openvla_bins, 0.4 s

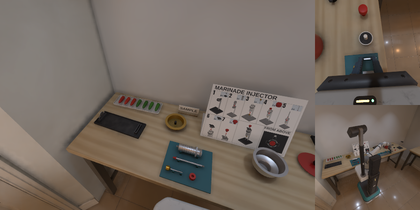R 1013 488 411, 41 76 51, -34 64 -69, 28. Base. Head 16 43. Camera 693, 0 -73 -68

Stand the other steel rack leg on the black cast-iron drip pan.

126 116 118 128 128 128 1 128 128 128 128 128
